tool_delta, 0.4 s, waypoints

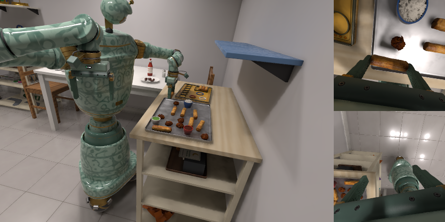R -239 239 567, 0 100 0, -100 0 -10, 110. L 60 394 1057, 0 100 1, -26 0 -97, 86. Base. Camera 460, 4 44 90, 100 -8 0

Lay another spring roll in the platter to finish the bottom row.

R500500500 L535408490499499501496 B500500500
